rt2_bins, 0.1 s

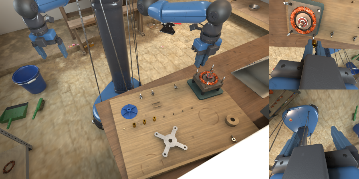R 215 -244 181, 0 0 -100, 0 -100 0, 94. L 308 428 155, 0 0 -100, 27 -96 0, 13. Base. Camera 812 155 635, -62 -3 -79, 3 100 -6

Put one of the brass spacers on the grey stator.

0 128 128 128 128 128 128 0 128 128 128 128 128 128 233 128 128 128
